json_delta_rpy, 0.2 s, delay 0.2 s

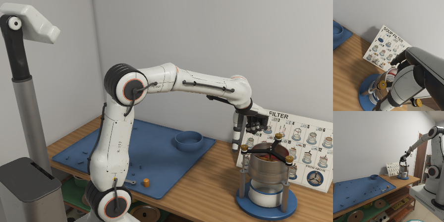R 660 -86 301, -1 1 -100, 99 14 -1, 100, tips 21 -16 175, 22 149 176, 9 62 106, -14 57 94, -30 56 84. Base. Camera -442 -795 1036, 63 65 -42, 71 -71 -4

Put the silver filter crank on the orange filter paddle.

{"arm": {"position": {"x": -17.0, "y": 29.2, "z": -17.6}, "rotation": {"roll": 0.1, "pitch": 0.1, "yaw": -0.9}, "grip": 0.52, "thumb": {"thumb_x": 0.2, "thumb_y": 4.0, "thumb_z": 0.0}, "index": {"index_x": 0.0, "index_y": -8.8, "index_z": 0.0}}}
